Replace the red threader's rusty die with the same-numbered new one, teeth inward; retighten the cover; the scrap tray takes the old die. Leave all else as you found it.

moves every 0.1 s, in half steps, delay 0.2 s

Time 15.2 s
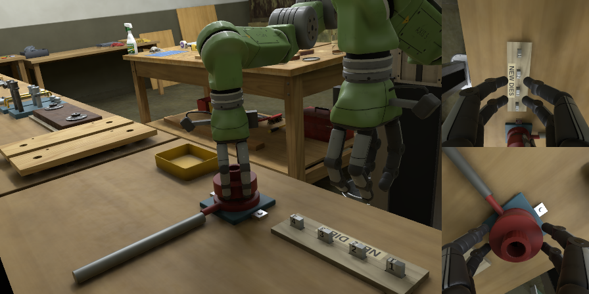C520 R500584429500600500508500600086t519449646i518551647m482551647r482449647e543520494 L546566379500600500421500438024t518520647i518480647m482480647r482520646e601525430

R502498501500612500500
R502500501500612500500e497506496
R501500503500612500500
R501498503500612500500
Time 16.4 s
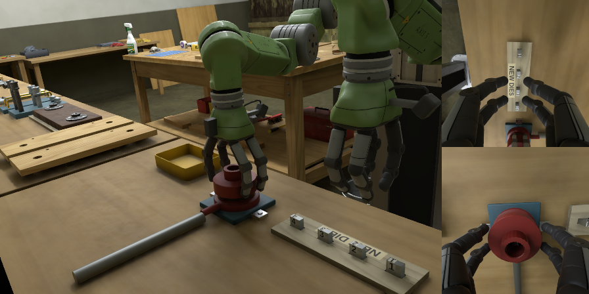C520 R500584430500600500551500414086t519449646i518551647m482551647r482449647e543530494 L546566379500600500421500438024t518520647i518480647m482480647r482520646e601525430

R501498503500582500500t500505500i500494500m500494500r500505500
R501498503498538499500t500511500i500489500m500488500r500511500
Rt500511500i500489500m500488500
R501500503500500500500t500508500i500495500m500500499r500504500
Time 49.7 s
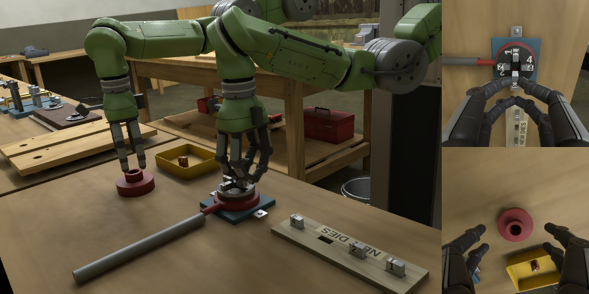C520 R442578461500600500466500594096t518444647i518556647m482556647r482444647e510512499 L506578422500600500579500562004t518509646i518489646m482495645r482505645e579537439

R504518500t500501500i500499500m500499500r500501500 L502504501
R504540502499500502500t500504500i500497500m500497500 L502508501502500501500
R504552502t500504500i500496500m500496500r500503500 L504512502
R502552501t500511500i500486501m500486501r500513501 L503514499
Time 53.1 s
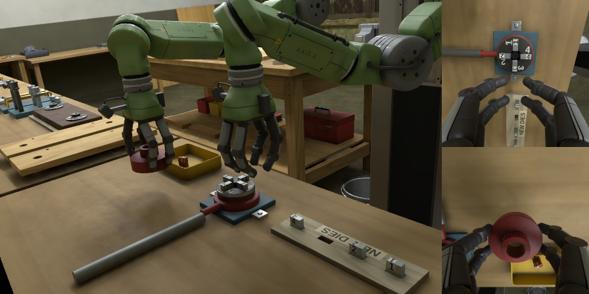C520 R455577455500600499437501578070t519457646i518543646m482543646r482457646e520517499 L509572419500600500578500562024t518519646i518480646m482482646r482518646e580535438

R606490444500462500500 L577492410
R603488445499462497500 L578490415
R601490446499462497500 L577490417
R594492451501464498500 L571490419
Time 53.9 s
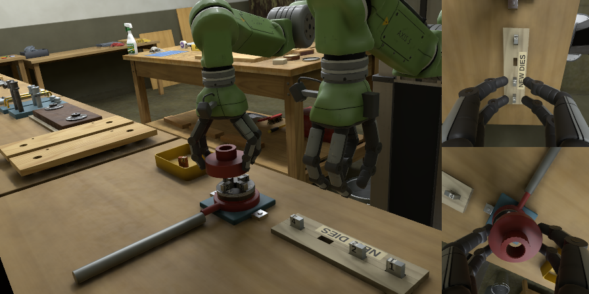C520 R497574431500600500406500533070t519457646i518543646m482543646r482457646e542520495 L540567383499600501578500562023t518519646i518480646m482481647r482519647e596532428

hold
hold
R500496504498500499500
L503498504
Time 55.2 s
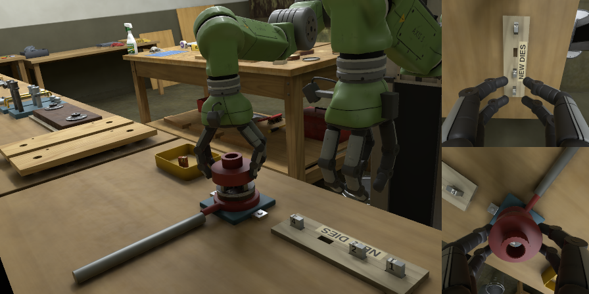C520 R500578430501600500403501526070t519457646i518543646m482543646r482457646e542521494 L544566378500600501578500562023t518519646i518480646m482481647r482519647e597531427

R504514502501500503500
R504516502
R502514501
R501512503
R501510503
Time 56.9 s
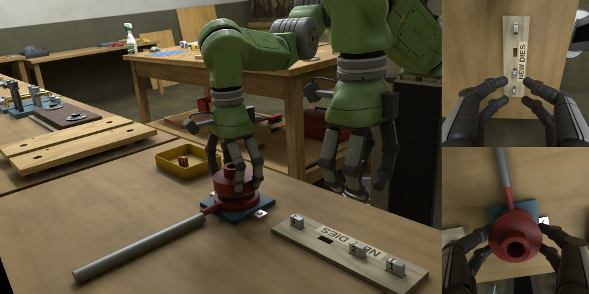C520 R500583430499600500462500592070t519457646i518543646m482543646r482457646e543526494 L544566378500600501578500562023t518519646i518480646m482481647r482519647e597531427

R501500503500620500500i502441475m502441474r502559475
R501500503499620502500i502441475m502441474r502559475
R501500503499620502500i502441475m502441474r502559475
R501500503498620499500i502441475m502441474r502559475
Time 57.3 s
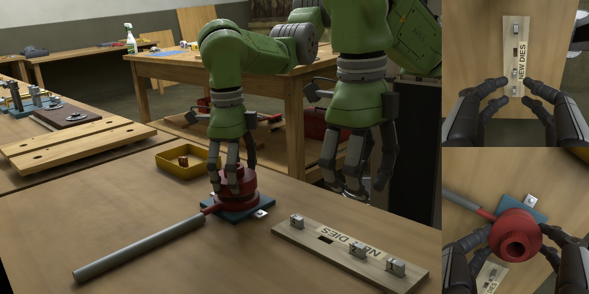C520 R500583430500600500548500588070t519457646i518543646m482543646r482457646e543529494 L544566378500600501578500562023t518519646i518480646m482481647r482519647e597531427

R501500503498620499500i502441475m502441474r502559475
R501500503500620500500i502441475m502441474r502559475
R501500503499618502500i502441475m502441474r502559475
R501500503499620502500i502441475m502441474r502559475
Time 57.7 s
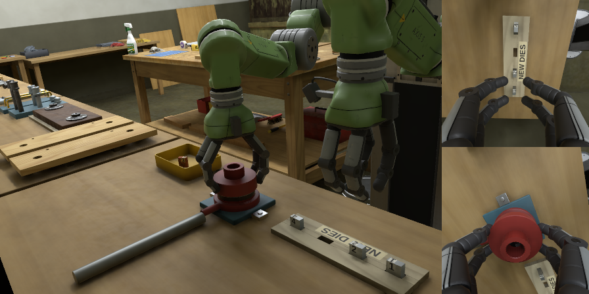C520 R500583430500600500599500517070t519457646i518543646m482543646r482457646e542532494 L544566378500600501578500562023t518519646i518480646m482481647r482519647e597531427

R501500503500620500500i502441475m502441474r502559475
R501500503500620500500i502441475m502441474r502559475
R501500503499620502500i502441475m502441474r502559475
R501500503499620502500i502441475m502441474r502559475
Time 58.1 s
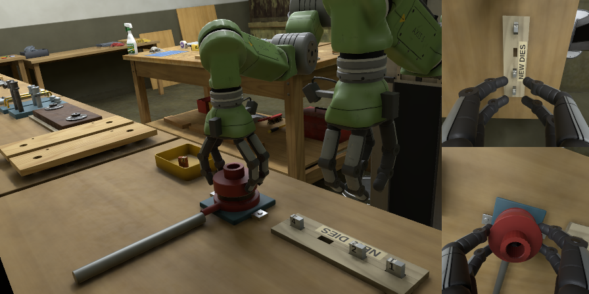C520 R500583430500600500575500434070t519457646i518543646m482543646r482457646e542535493 L544566378500600501578500562023t518519646i518480646m482481647r482519647e597531427

R501500503500620500500i502441475m502441474r502559475
R501500503498620499500i502441475m502441474r502559475
R501498503500618500500i502441475m502441474r502559475
R501496503500616500500i502441475m502441474r502559475
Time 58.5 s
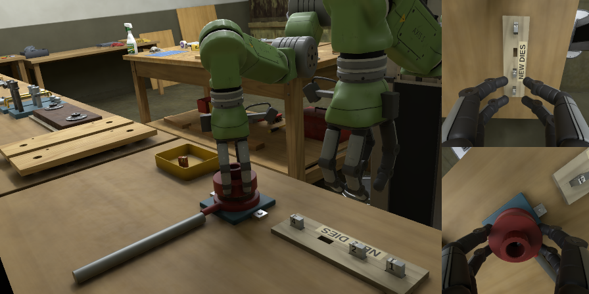C520 R500583430500600500495500400070t519457646i518543646m482543646r482457646e542537493 L544566378500600501578500562023t518519646i518480646m482481647r482519647e597531427

R501498503499610502500t499532492i502452485m502452484r502547485
R501498503499570502500t500511499i501482498m501482498r501517498
R501498503500526500500t500499500i500501500m500501500r500500501
R501498503500506500500t500499500i500501500m500501500r500499500
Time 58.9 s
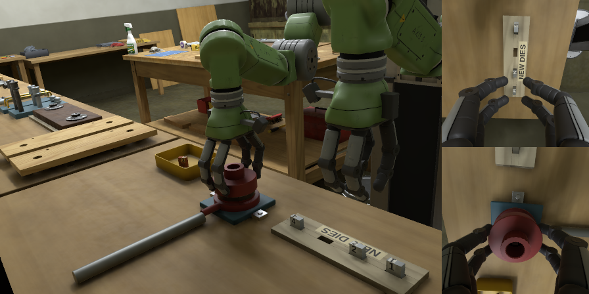C520 R500583430499600500428500431070t519457646i518543646m482543646r482457646e542538493 L544566378500600501578500562023t518519646i518480646m482481647r482519647e597531427

Rt500499500i500501500m500501500r500499500
Rt500499500i500501500m500501500r500499500
Rt500495500i500505500m500504500r500495500
Rt499494500i500506500m500506500r500494500
R501498503500470500500i500504500r500495500
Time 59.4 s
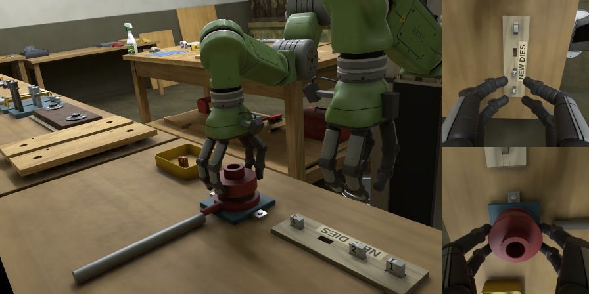C520 R500583430499600500420500440076t519454646i518546646m482546646r482454647e542539492 L544566378500600501578500562023t518519646i518480646m482481647r482519647e597531427

R501498503500424500500t499498501i500501500m500502500r500498500
R501498503500394500500
R502498501500388500500t500501500m500499500r500501500
R502500501500388500500
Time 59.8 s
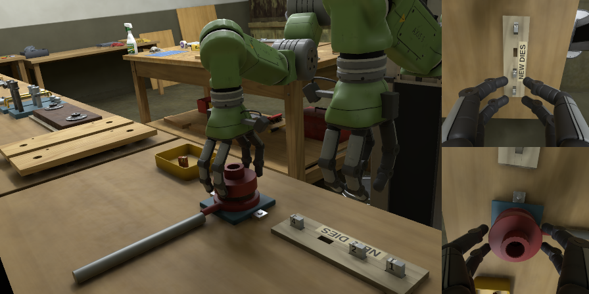C520 R500583430499600500438500421087t518448646i518551647m482551647r482449647e542538493 L544566378500600501578500562023t518519646i518480646m482481647r482519647e597531427

R501500503500386500500
R501498503500386500500
R502498501500386500500
R501498503500386500500
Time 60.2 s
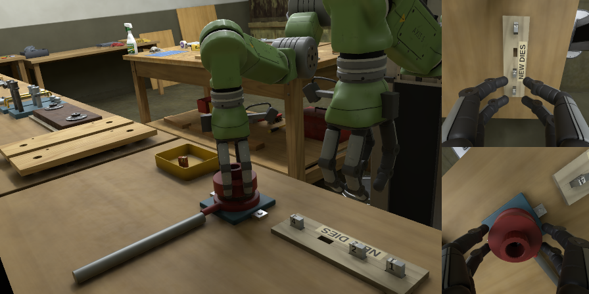C520 R500583430499600500518500402086t518449646i518551647m482551647r482449647e542537493 L544566378500600501578500562023t518519646i518480646m482481647r482519647e597531427

R501498503502386501500
R501498503502386501500
R501500503500386500500
R501498503500386500500
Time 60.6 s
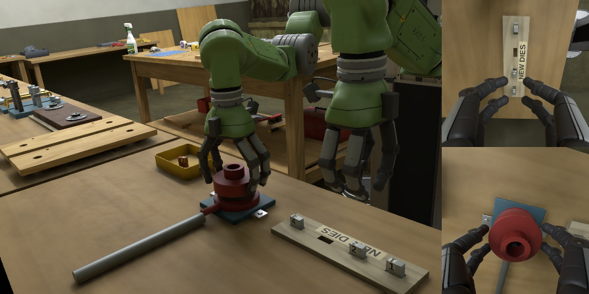C520 R500583430500600500586500449086t518449646i518551647m482551647r482449647e542535493 L544566378500600501578500562023t518519646i518480646m482481647r482519647e597531427

R501498503500386500500
R501500503500386500500
R501498503500388500500
R502498501500386500500
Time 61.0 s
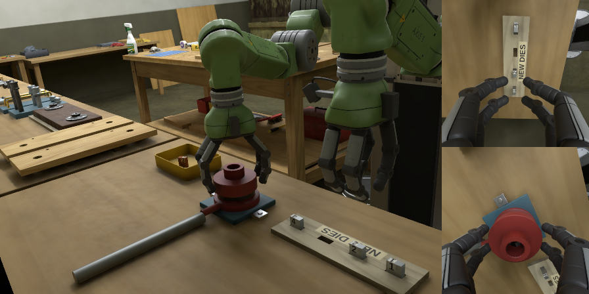C520 R500583430500600500598500521086t518449646i518551647m482551647r482449647e542533493 L544566378500600501578500562023t518519646i518480646m482481647r482519647e597531427

R502498501499386502500
R501498503499386502500
R501498503500386500500
R501498503500388500500
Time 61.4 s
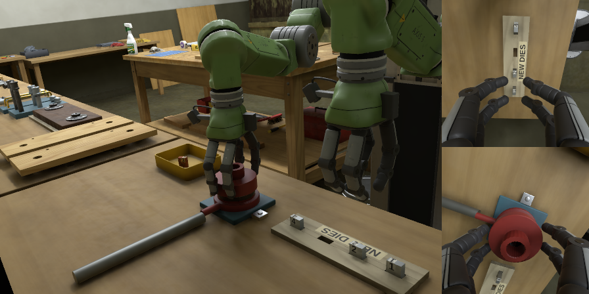C520 R500583429500600500539500592086t518449646i518551647m482551647r482449647e543531494 L544566378500600501578500562023t518519646i518480646m482481647r482519647e597531427

R501498503500388500500
R501500503500416500500t500506500i500494500m500494500r500506500e500478500 Le498502499
R501500503500462500500t500511500i500488500m500488500r500511500
R501498503500490500500t500511500i500488500m500488500r500511500
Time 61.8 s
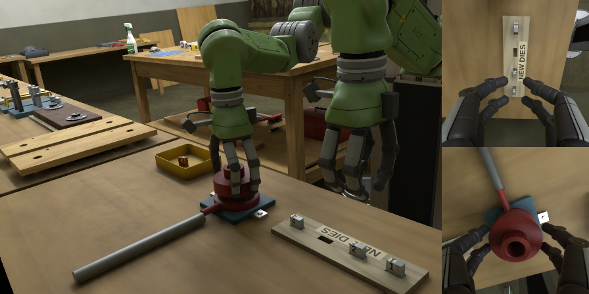C520 R500583430500600500457500590086t518449646i518551647m482551647r482449647e543528494 L544566378500600501578500562023t518519646i518480646m482481647r482519647e597531427

Rt500498500i500499500m500499500r500500499
Rt500514499i500475496m500475496r500525496
Rt500532493i500452485m500452485r500548485
Rt500544486i500439473m500439473r500562473
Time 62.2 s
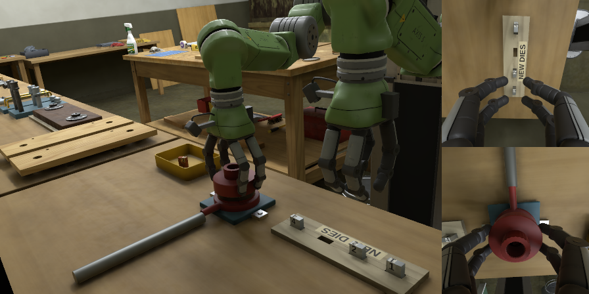C520 R500583430500600500442500581074t518455647i518545647m482545647r482455647e543526494 L544566378500600501579500562023t518519646i518480646m482481647r482519647e597531426

Ri500440474
R502498501500532500500t499542487m500441474
R502498501500580500500t499541487
R502498501499610502500t499540488r500559475
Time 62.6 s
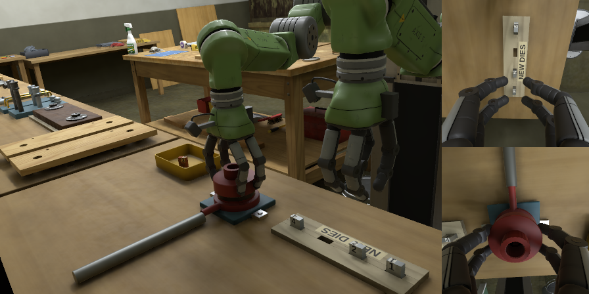C520 R500583430500600500442500582070t519457646i518543646m482543646r482457646e543526494 L544566378500600501578500562023t518519646i518480646m482481647r482519647e597531427

R501498503499618502500
R501498503500618500500i500441475m500442475
R501498503500620500500
R501498503499620502500
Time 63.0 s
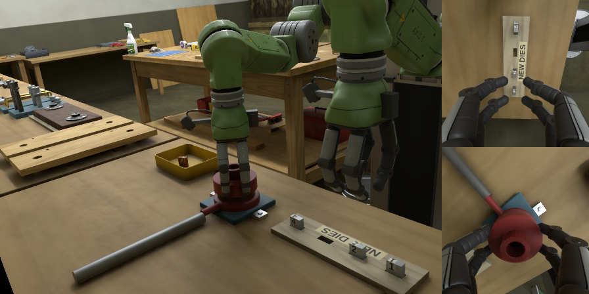C520 R500583430499600500510500600070t519457646i518543646m482543646r482457646e543528494 L544566378500600501578500562023t518519646i518480646m482481647r482519647e597531427

R501498503499620502500t499539488i500442476m500442476r500558475
R501498503498620499500
R501496503498620499500
R501496503500620500500
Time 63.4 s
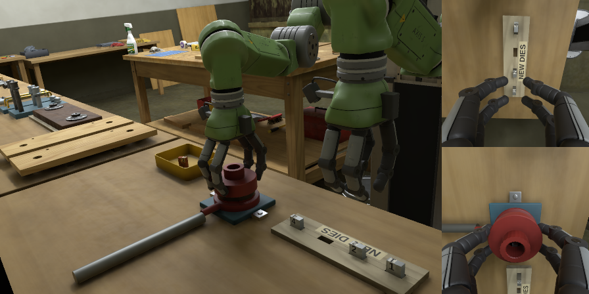C520 R500583430499600500584500555070t519457646i518543646m482543646r482457646e543531494 L544566378500600501578500562023t518519646i518480646m482481647r482519647e597531427

R501498503499620502500
R501498503499620502500
R501496503500618500500
R501496503500620500500
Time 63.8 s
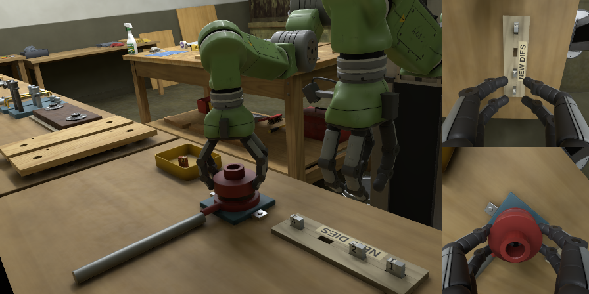C520 R500583430500600500595500468070t519457646i518543646m482543646r482457646e542534494 L544566378500600501578500562023t518519646i518480646m482481647r482519647e598531427

R501496503500620500500
R501496503500620500500
R501496503500620500500
R502496501499618502500
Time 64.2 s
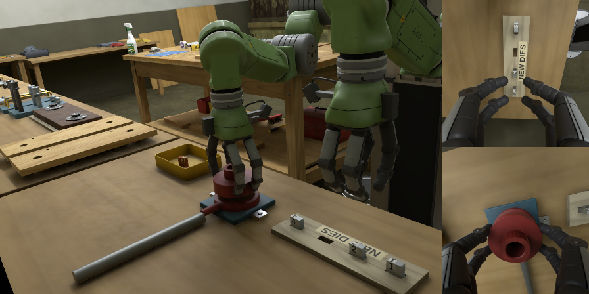C520 R500583430500600500535500406070t519457646i518543646m482543646r482457646e542536493 L544566378500600501578500562023t518519646i518480646m482481647r482519647e597531427

R504496502499618502500
R501496503498618499500
R502496501498616499500t499538490i501444478m501444478r501556478
R502496501500588500500t500519498i500470495m500471495r500530495
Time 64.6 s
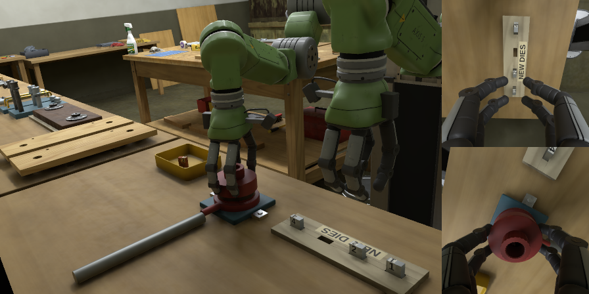C520 R500583430499600500459500409070t519457646i518543646m482543646r482457646e542537493 L544566378500600501578500562023t518519646i518480646m482481647r482519647e598531427

R502496501500542500500t500500499i500500501m500500501r500500501
R502496501500512500500t500499500i500501500m500501500r500499500
Rt500499500i500501500m500501500r500499500
Rt500499500i500501499m500501499r500499499
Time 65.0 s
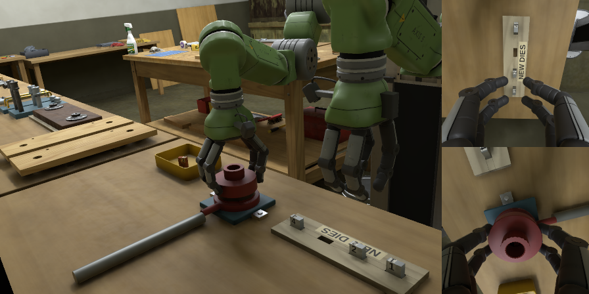C520 R500583430500600500409500459071t519457646i518543646m482543646r482456647e542538493 L544566378500600501579500562023t518519646i518480646m482481647r482519647e597531427

Rt500498500i500502500m500502500r500498500
Rt499494500i500506500m500506500r500495500
R503500504500480500500i500505500m500506500r500494500
R503500504500436500500t499497500i500503500m500503500r500497500
R501500503500398500500
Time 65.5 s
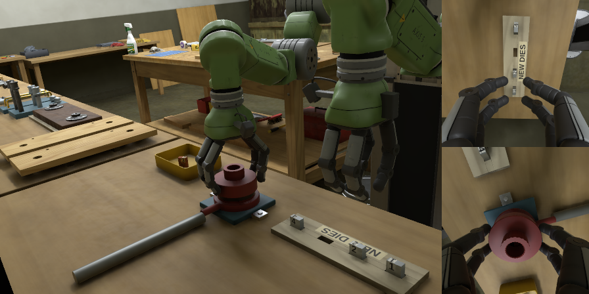C520 R500583429500600500408500460079t519452646i518548646m482548647r482452647e542538492 L544566378500600501578500562023t518519646i518480646m482481647r482519647e597531427

R501498503500382500500r500501500
R501498503500380500500
R500500504500380500500
R499498502500380500500
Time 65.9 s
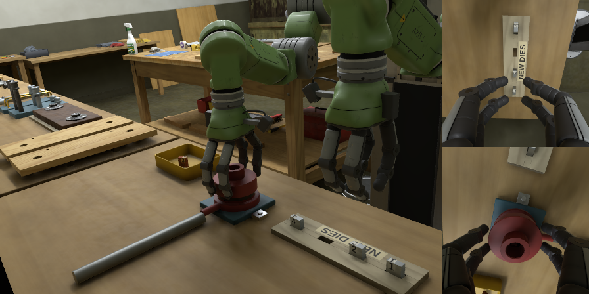C520 R500583429500600500450500413085t518449646i518550646m482551646r482449647e542537493 L544566378500600501578500562023t518519646i518480646m482481647r482519647e597531426

R501498503500380500500
R501498503500380500500
R501498503500380500500
R501500503500380500500
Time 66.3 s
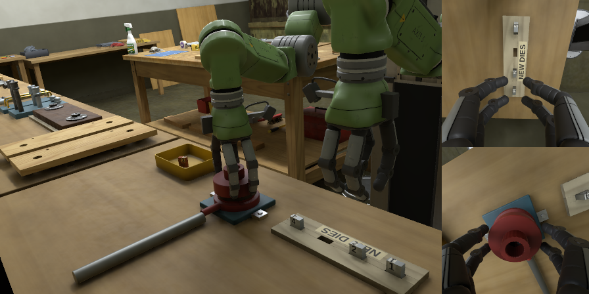C520 R500583430500600500537500407085t518449646i518550646m482551646r482449647e542536493 L544566378500600501578500562023t518519646i518480646m482481647r482519647e597531426

R501498503500380500500
R501498503499380502500
R501498503499380502500
R502498501502380501500
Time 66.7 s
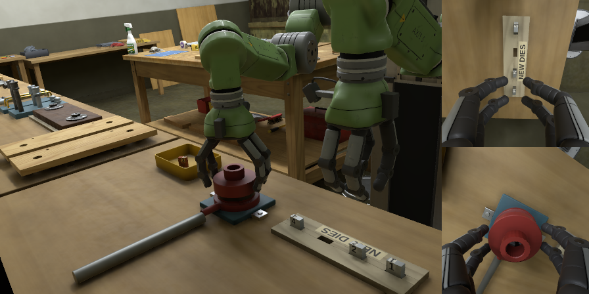C520 R500583430500600500596500471085t518449646i518550646m482551646r482449647e542534493 L544566378500600501578500562023t518519646i518480646m482481647r482519647e597531427

R502498501502380501500
R501498503500380500500
R501498503500380500500
R501500503500380500500
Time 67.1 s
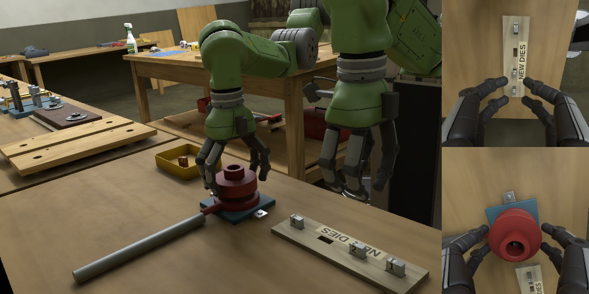C520 R500583429500600500582500557085t518449646i518550646m482551646r482449647e542532493 L544566378500600501578500562023t518519646i518480646m482481647r482519647e597531427

R501500503500380500500
R501498503500382500500
R501498503500380500500
R501498503500398500500t500505500i500495500m500495500r500504500
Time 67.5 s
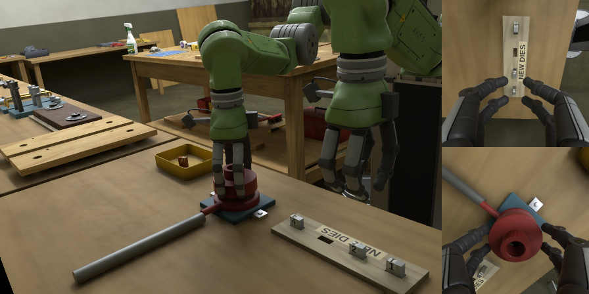C520 R500583430500600500507500600085t518449646i518550646m482551646r482449647e543529494 L544566378500600501578500562023t518519646i518480646m482481647r482519647e597531427

R501498503499446502500t500510500i500489500m500490500r500510500
R501498503500484500500t500511500i500488500m500488500r500512500
Rt500502501i500494500m500494500r500506500
Rt500519498i500469495m500470495r500530495
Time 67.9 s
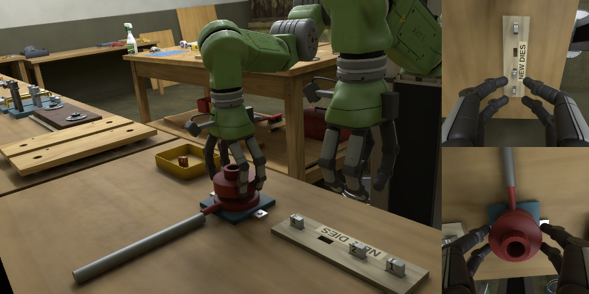C520 R500583430499600500443499582077t518454646i518546646m482547646r482453647e543527494 L544566378500600501578500562023t518519646i518480646m482481647r482519647e597531426

Rt500536491i500447482m500448483r500551483
R502500501500518500500t500544486i500439473m500440474r500560474
R502500501499564502500
R502498501497604501500i500440474
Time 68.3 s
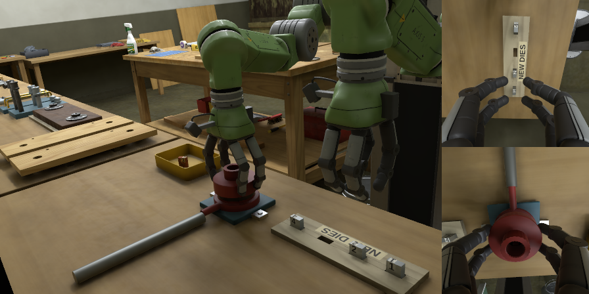C520 R500583430500600500442499581072t518456647i518544647m482544647r482456647e543527494 L544566378500600501578500562023t518519646i518480646m482481647r482519647e597531426

R501498503498618499500t499542487r500558475
R501498503498620499500t499541487i500441474
R501498503500620500500
R501498503500620500500
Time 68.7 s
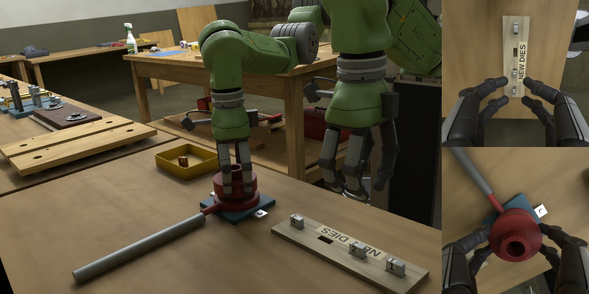C520 R500583430499600500492500600070t519457646i518543646m482543646r482457646e543529494 L544566378500600501578500562023t518519646i518480646m482481647r482519647e597531426

R501498503497620501500
R501498503497618501500
R501498503500618500500
R501498503499620502500
